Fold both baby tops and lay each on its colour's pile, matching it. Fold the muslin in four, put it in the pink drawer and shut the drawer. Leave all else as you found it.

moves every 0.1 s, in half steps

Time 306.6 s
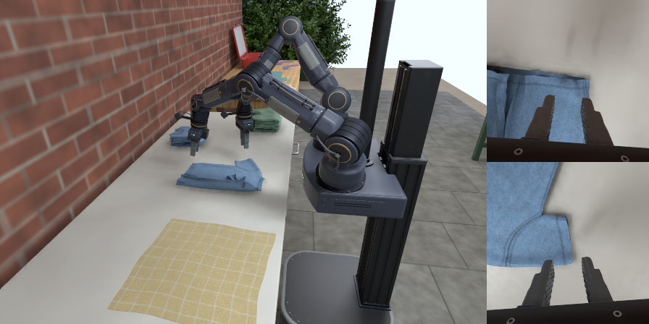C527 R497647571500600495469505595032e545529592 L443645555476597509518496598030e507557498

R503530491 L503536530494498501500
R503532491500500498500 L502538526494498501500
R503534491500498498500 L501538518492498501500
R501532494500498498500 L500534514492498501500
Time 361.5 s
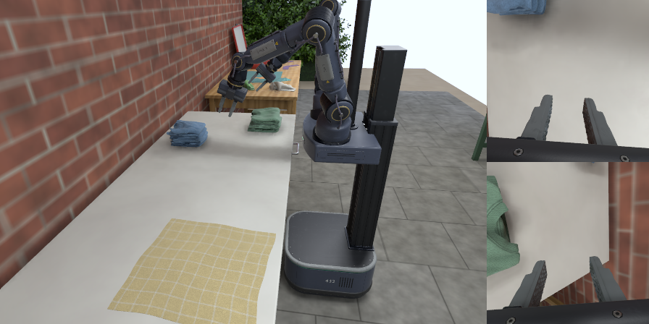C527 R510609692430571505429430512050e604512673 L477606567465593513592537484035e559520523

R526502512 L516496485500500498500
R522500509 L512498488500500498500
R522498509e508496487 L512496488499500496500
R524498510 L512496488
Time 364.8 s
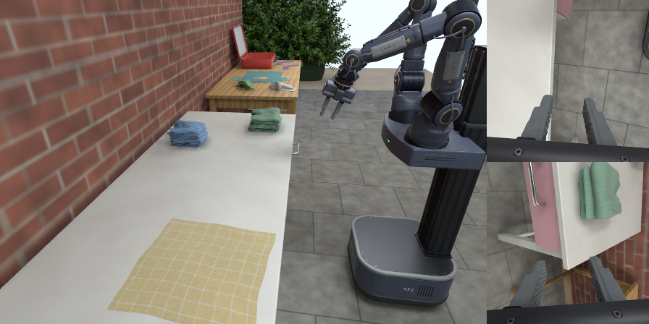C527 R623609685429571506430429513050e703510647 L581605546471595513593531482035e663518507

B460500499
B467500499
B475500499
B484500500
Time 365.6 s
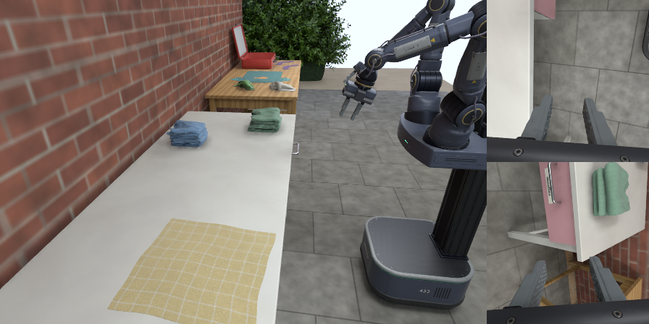C527 R639610683430571506430430513050e719510644 L597605543471595513593531482035e678518504

hold
hold
R500496500
R496492501502500502500
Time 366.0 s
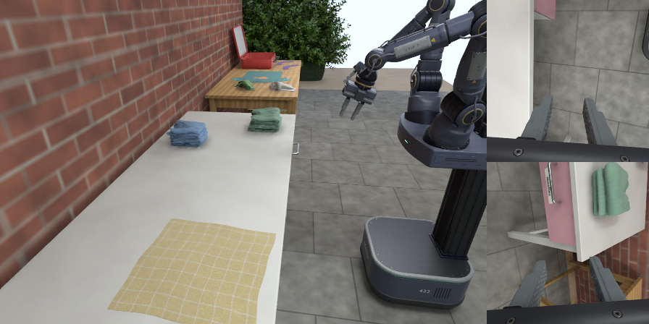C527 R639610683430571506430429513050e719510644 L597605543471595513593531482035e678518504

R490486502505498503500e494498491
R484480503507498505500e489498484
R476476502511498506500e484498479
R468470502514496508500e481498475
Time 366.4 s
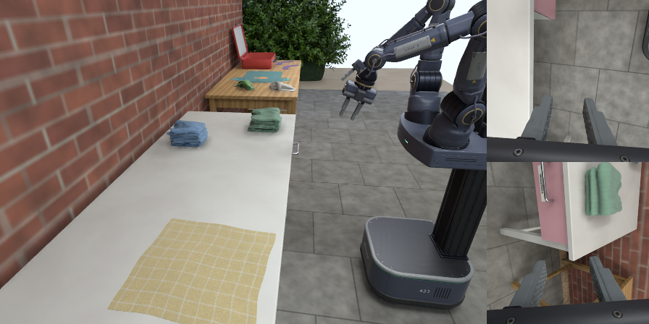C527 R635606683427568509432427508050e717510641 L597605543471595513593531482035e678518504

R464466500514494510500e477498472
R457466498516492509500e470500467
R450468493518492509500e461502466
R443470488518492509500e455504465
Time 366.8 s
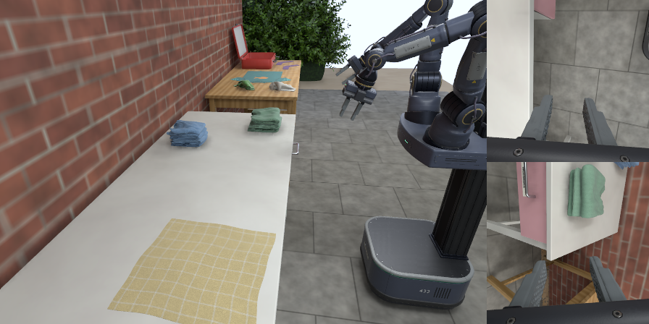C527 R625599683423562513437422496050e711510634 L597605543471595513593531482035e678518504

R438476485518490507500e447506467
R433488480518488507500e439510468
R428500474516488507500e432516472
R425514469513488506500e427520477
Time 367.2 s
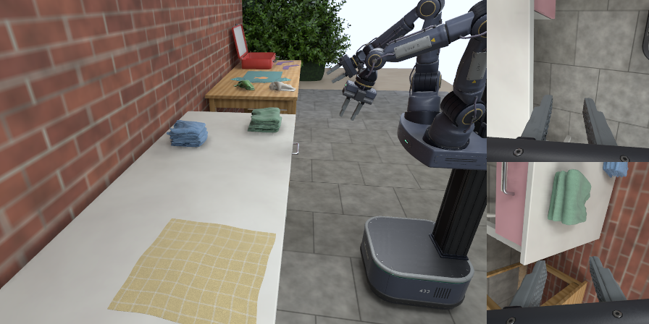C527 R610597678419556514442421481050e698512627 L597605543471595513593531482035e679518504

R427528466513488504500e422524484
R429544466511488502500e417530491
R430562464504490501500e414538497
R434578463500492502500e412544508
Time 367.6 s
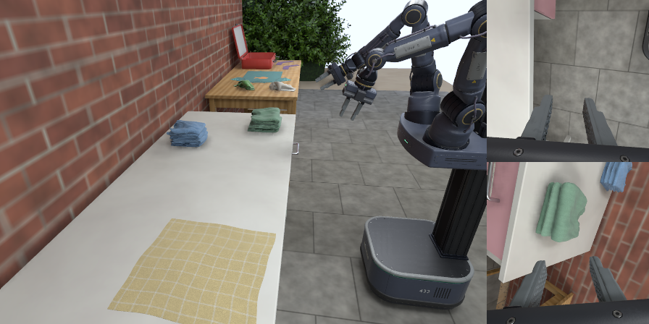C527 R596604672417554511445421472050e681518625 L597605543471595513593531482035e679518504

R443590464498494500500e412550518
R454598468496496499500e417552525
R462608468492500499500e421558533
R471608473490504500500e428562539
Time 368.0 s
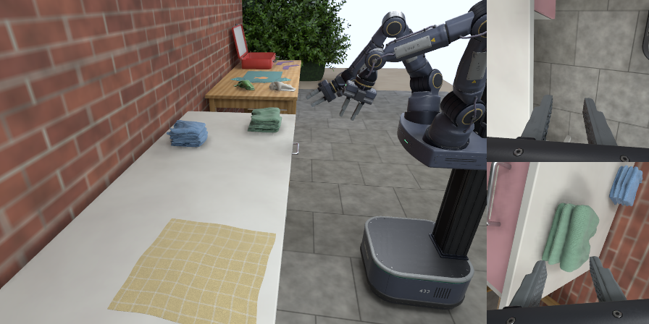C527 R583628663417555507446421473050e662530629 L597605543471595513593531482035e679518504

R481608475487506498500e435564544
R490606477485510497500e442564549
R496604480485512497500e450566552
R503596481485514497500e459564552
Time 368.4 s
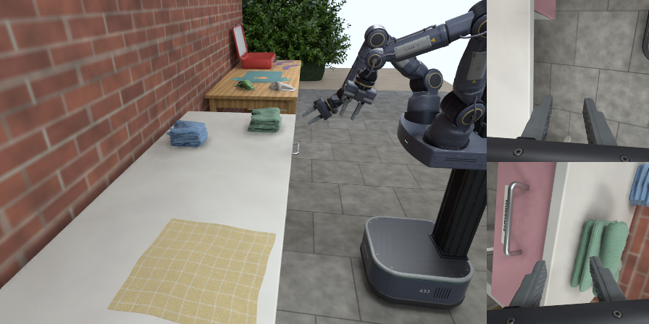C527 R579651658418557507443420484050e650544639 L597605543471595513593531482035e679518504

R507586484485516495500e466560551
R512576486485516495500e474554547
R514570487485516495500e480554544
R512558490487514496500e485548539
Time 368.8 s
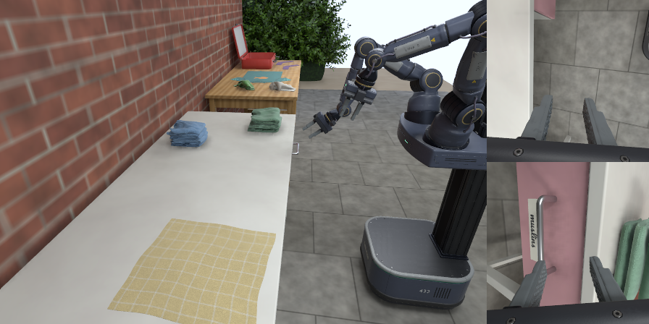C527 R581668655421561510439421501050e644556649 L597605543471595513593531482035e679518504

R511546492489512496500e490540532
R511538494491512496500e493534528
R509528494493508497500e496526521
R508516497496504499500e496516513
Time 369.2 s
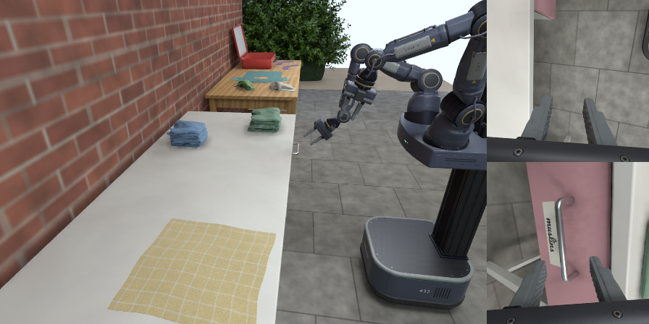C527 R583677654424564513437423511050e642563655 L597605543471595513593531482035e679518504

R506508499e497510505
Re500502502
hold
R502498500
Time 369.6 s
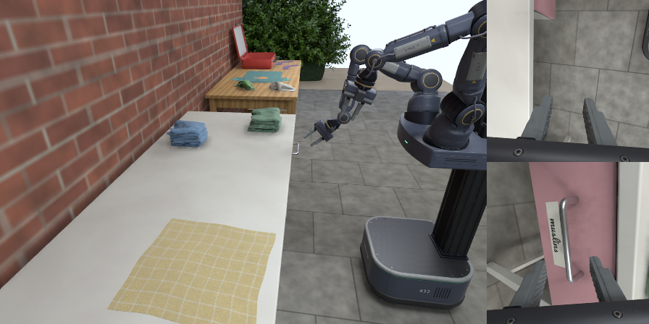C527 R583678654424564513437423512050e642564656 L597605543471595513593531482035e679518504

hold
hold
R496504501500502500478
R490510502
R482516503
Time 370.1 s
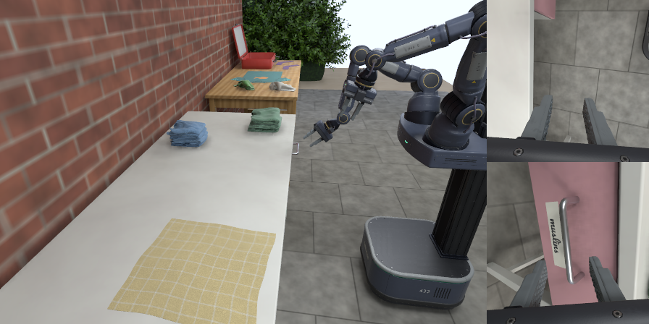C527 R582679654425564513437423512042e641565655 L597605543471595513593531482035e679518504

R478520504
R476522504
R477522506
R477522506
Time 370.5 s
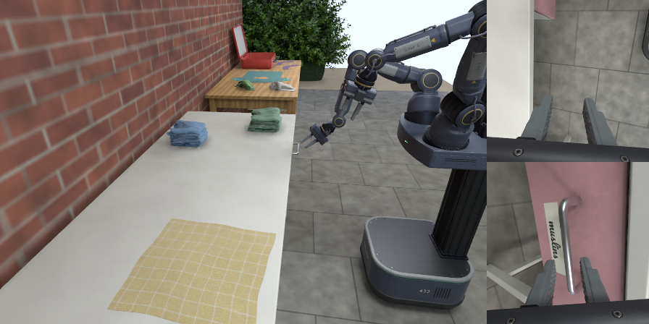C527 R577684655425564513437423512028e639570654 L597605543471595513593531482035e679518504

R476520504
R476520504e492530501
R476520504e494526503
R478518504e494526499
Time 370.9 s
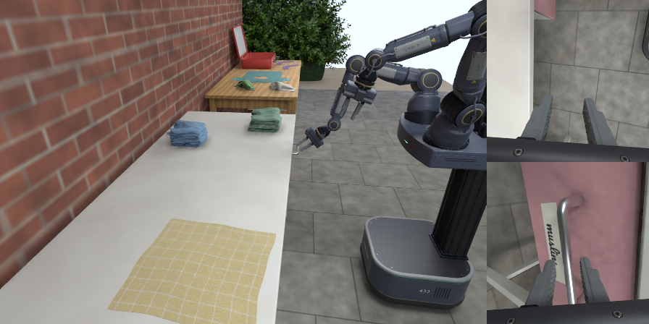C527 R571689656425564513437423513028e638576655 L597605543471595513593531482035e679518504

R482516503e496520499
R487510504e495518497
R492508503e498512498
Re500504500
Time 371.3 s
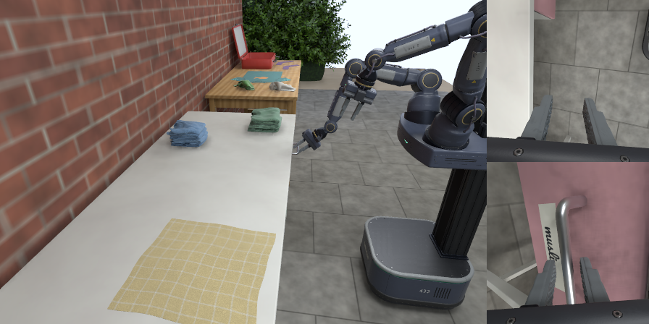C527 R568692656425564513437423512028e637580654 L597605543471595513593531482035e679518504

hold
hold
hold
R500498500502500500472
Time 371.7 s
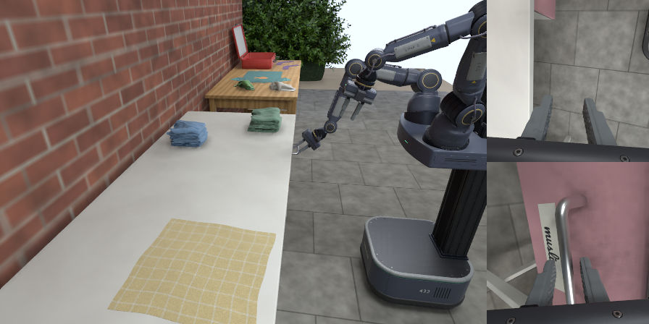C527 R568692656425564513437423512028e637580654 L597605543471595513593531482035e679518504

hold
R502498500500500500500
hold
hold
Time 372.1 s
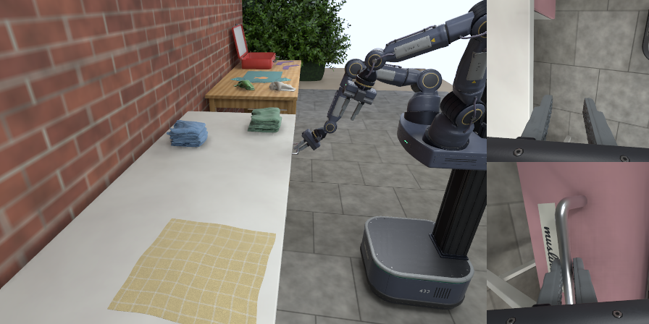C527 R568692656425564514437424511012e637580654 L597605543471595513593531482035e679518504

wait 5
R504498499
R510498498
R514498498
R516498497
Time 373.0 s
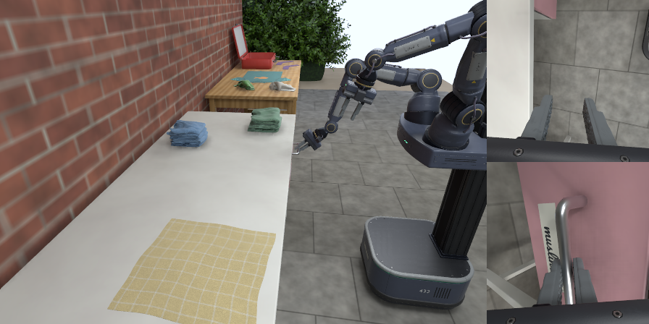C527 R569692656425564513437423511012e637579654 L597605543471595513593531482035e679518504

R514498498
R516498497
R516498497
R514498498
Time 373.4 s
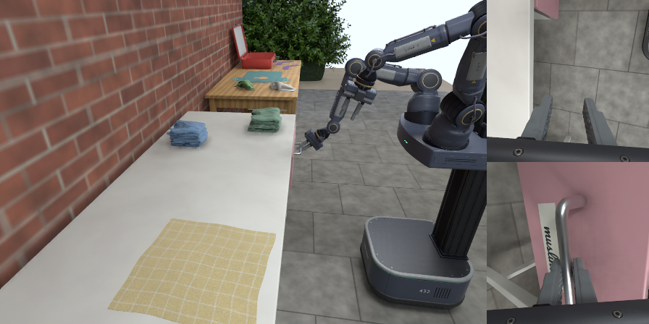C527 R571692656425564514437423511012e637579654 L597605543471595513593531482035e679518504

R514498498
R516498497
R512498498
hold
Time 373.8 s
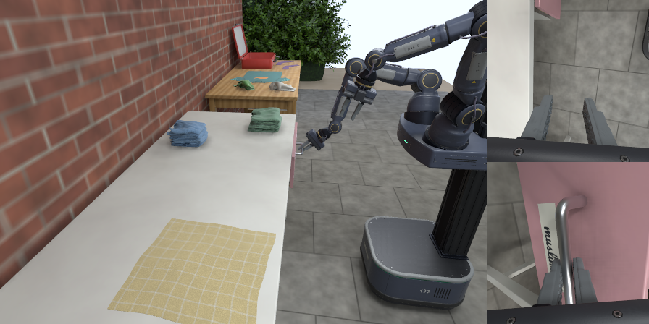C527 R574692655425564514437423511012e637578654 L597605543471595513593531482035e679518504

hold
R506498499
R512498498
R519498494
R527498493
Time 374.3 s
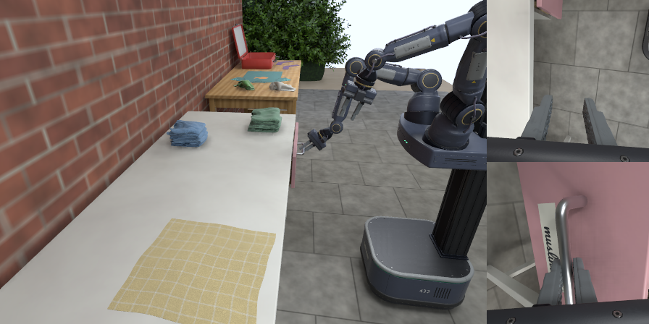C527 R576692655425564514437423511012e637578654 L597605543471595513593531482035e679518504

R531498492
R533498492
R535498492
R535498492
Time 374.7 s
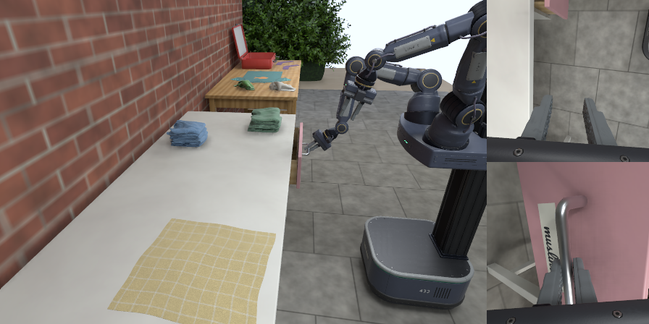C527 R583692654425564514437423511012e637577654 L597605543471595513593531482035e679518504

R535500492
R535500492
R535500492
R535500492
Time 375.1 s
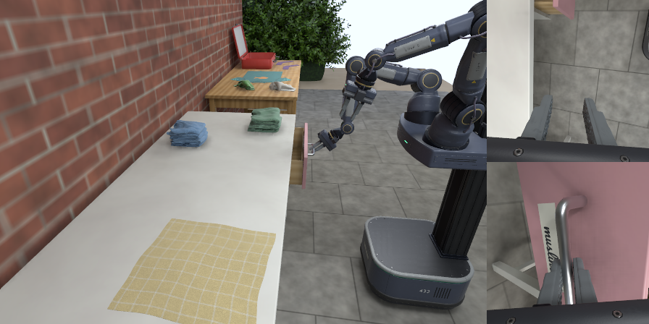C527 R590692652424564514437423511012e637577654 L597605543471595513593531482035e679518504

R535500490
R535500490
R535500490
R535500490
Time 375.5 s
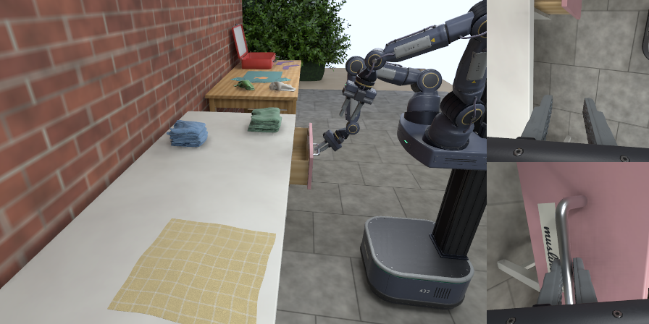C527 R596692651424564514437423511012e637577654 L597605543471595513593531482035e679518504

R535500490
R535500490
R535500490
R535500490
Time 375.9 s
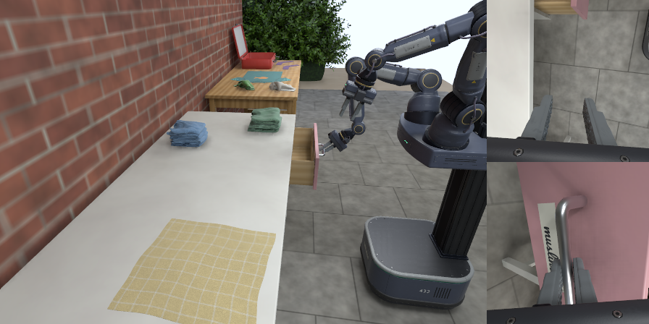C527 R603692650425564514437423511012e637578654 L597605543471595513593531482035e679518504

R534500488
R536500487
R536500487
R534500488
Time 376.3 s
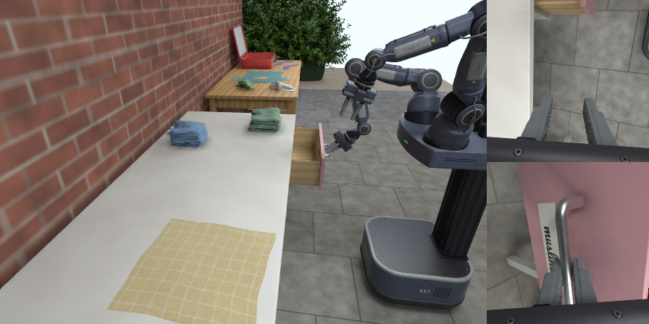C527 R610692649425564514437423511012e637579654 L597605543471595513593531482035e679518504

R534500488
R534500488
R536500487
R536500487
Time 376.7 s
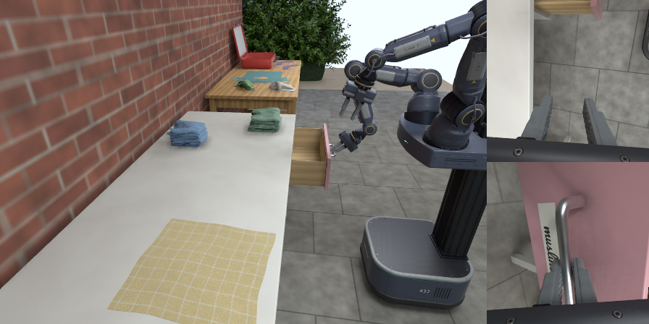C527 R617692648425564514437423511012e636581653 L597605543471595513593531482035e679518504

R534500488
R534500486
R534500486
R532500486
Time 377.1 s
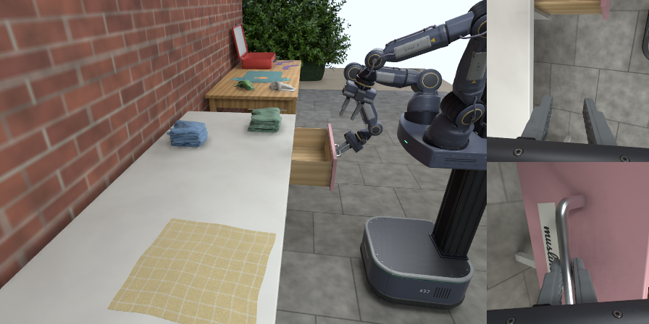C527 R624692646425564514437423511012e636584653 L597605543471595513593531482035e679518504

R528500487
R520500488
R516500489
hold
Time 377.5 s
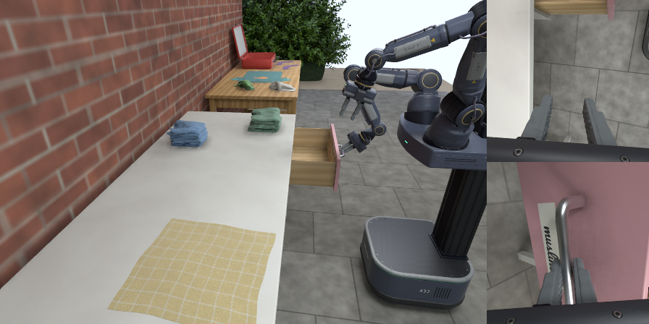C527 R628692646425564514437423511012e635587652 L597605543471595513593531482035e679518504

hold
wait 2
B499500500
B498500500
B496500500
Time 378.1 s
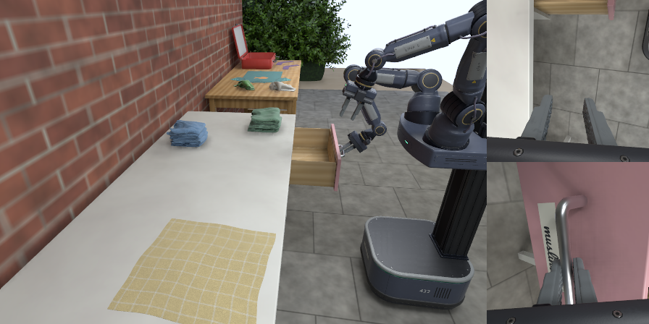C527 R628692646425564514437423511012e636587652 L597605543471595513593531482035e679518504

B494500500
B493500500
B492500500
B491500500
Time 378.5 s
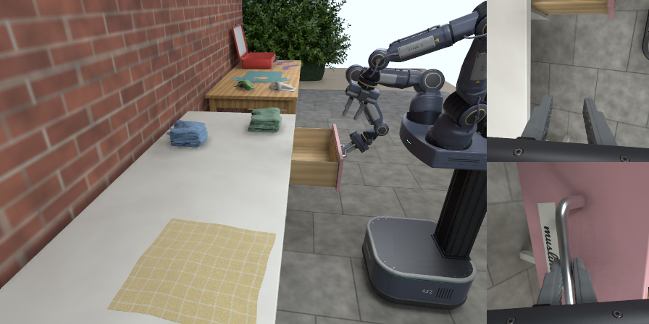C527 R631692645425564514437423511012e639587652 L600605543471595513593531482035e682518503

B491500500
B490500500
B489499500
B490499500
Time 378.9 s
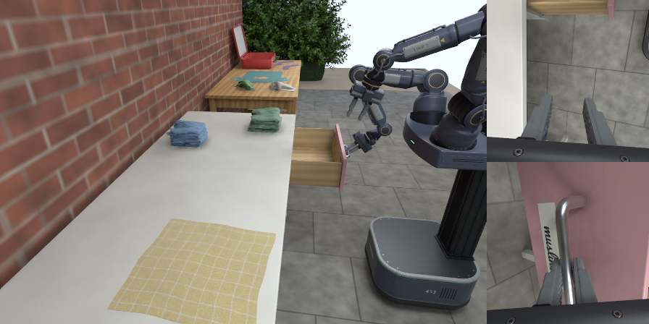C527 R634692644425564514437423511012e643587651 L604605542471595513593531482035e686518503

B490500500
B490500500
B491500500
B492500500
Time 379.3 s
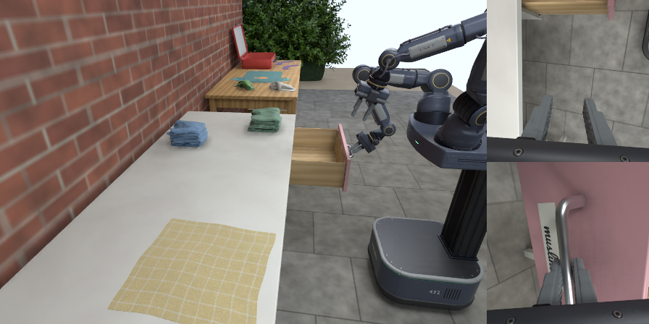C527 R639692644425564514437423511012e647587650 L608605542471595513593531482035e690518502

B494500500
B495500500
B496500500
hold
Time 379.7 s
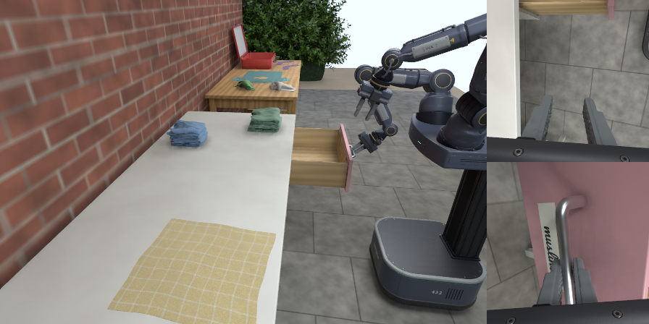C527 R641692643425564514437423511012e649587650 L610605541471595513593531482035e692518502

B499500500
B497500500
B493500500
B490500500
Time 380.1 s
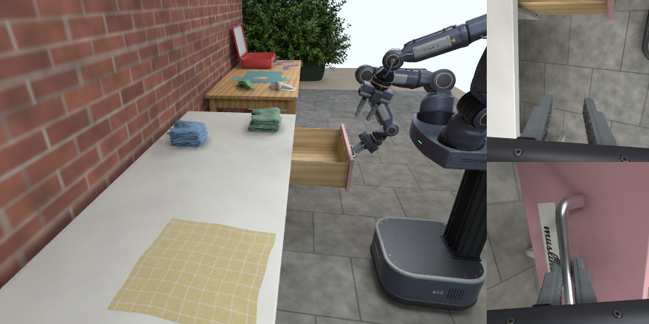C527 R643692643425564514437423511012e651587650 L612605541471595513593531482035e694518502

B489500500
B489499500
B491499500
B495500500
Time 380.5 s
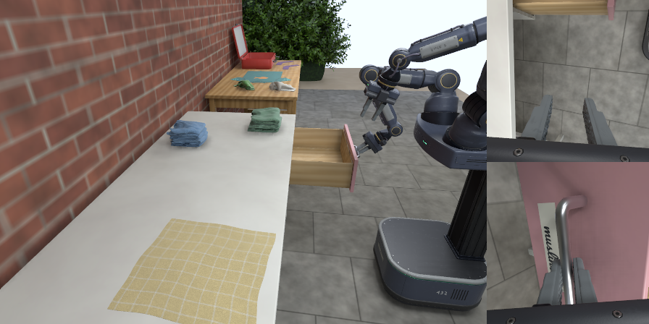C527 R647692642425564514437423511012e655587649 L617605540471595513593531482035e698518501

hold
hold
hold
hold
R502498500500500500500
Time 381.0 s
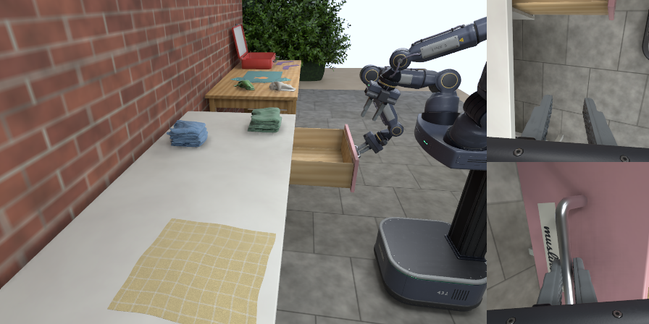C527 R648692642425564514437423511012e655587649 L617605540471595513593531482035e699518501

hold
hold
hold
R502498500500500500518
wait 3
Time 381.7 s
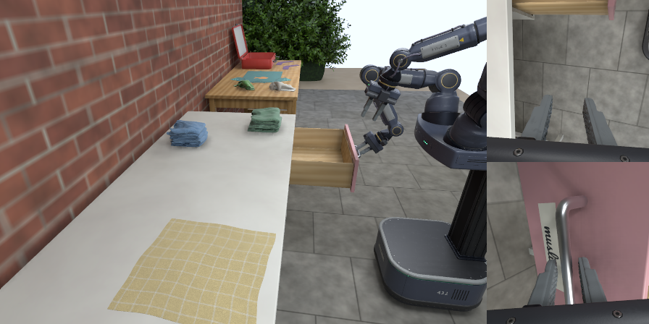C527 R648692642425564514437423511030e655587649 L617605540471595513593531482035e699518501

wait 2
R502498500
R506496499
R510492498
R514488498
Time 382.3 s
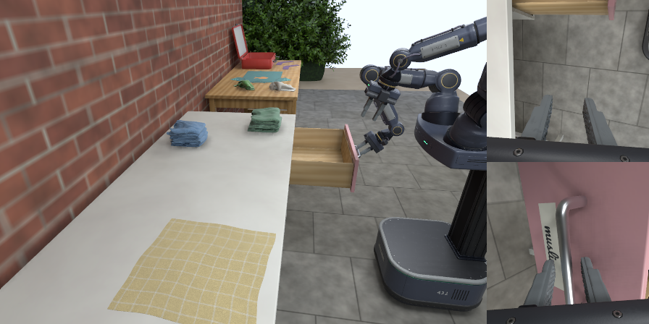C527 R649691642425564514437423511030e655587649 L617605540471595513593531482035e699518501

R516486497
R516486497
R514488498
R512480500498500498500
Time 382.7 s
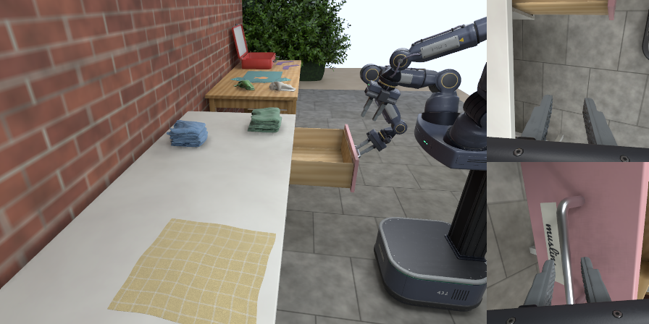C527 R652689641425564514437424511030e655586649 L617605540471595513593531482035e699518501

R509468503497500496500
R507452503497500492500
R505440503496500489500
R503432506498500486500
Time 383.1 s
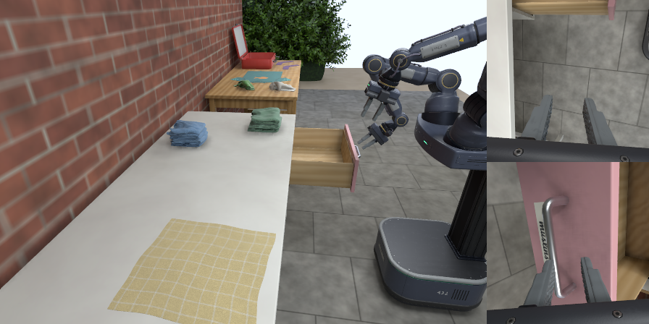C527 R653679642428569513433427513030e658572650 L617605540471595513593531482035e699518501

R503432506498500486500e550378509
R501432506497498484500
R497434507497498484500
R495432505497500482500
